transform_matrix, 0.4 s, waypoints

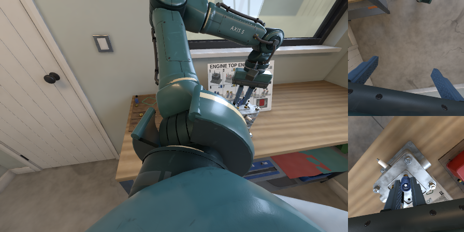R -131 -541 196, 0 0 -100, 99 -14 0, 19. L 488 53 224, 0 0 -100, 0 100 0, 110. Base. Head -77 40. Camera 48 -83 455, 17 -75 -64, -98 -22 0
right matrix: 0.142 0.990 0.001 -0.131 0.990 -0.142 0.001 -0.541 0.001 0.001 -1.000 0.196; gripper: 0.019
left matrix: -1.000 -0.001 0.000 0.488 -0.001 1.000 0.000 0.053 0.000 0.000 -1.000 0.224; gripper: 0.110
base: 0.000 0.000 0.000
head: -1.351 0.697

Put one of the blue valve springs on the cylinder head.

right matrix: 0.142 0.990 0.005 -0.131 0.990 -0.142 -0.013 -0.541 -0.012 0.007 -1.000 0.186; gripper: 0.000
left matrix: -1.000 0.000 0.000 0.488 0.000 1.000 0.000 0.053 0.000 0.000 -1.000 0.225
head: -1.348 0.697
